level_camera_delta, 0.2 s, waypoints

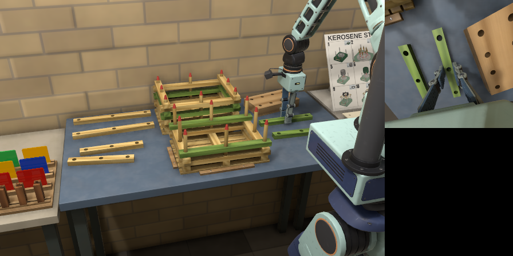R 343 701 1264, 0 100 0, -24 0 97, 23. Base. Camera 726, 0 51 86, 100 1 0

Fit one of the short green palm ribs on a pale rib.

R500473500500499499477
